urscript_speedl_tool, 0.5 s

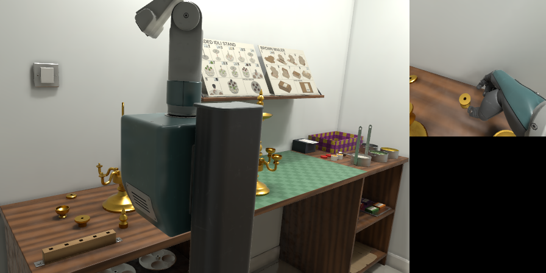R -286 465 1399, -40 86 -32, -63 -1 78, 30, tips 15 15 125, 15 78 125, 6 43 74, -10 40 66, -22 39 59. Base. Camera 534, 1 21 98, 100 -5 0

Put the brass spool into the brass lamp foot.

speedl(in_tool([0.016, -0.003, 0.027, 0.01, 0.00, 0.00]), a=5)
rq_move(176)
set_thumb([0.000, 0.003, 0.000])
set_index([0.000, -0.003, 0.000])
set_middle([0.000, 0.000, 0.000])
set_ring([0.000, 0.000, 0.000])
set_little([0.000, 0.000, 0.000])
set_base([0.000, 0.000, 0.000])
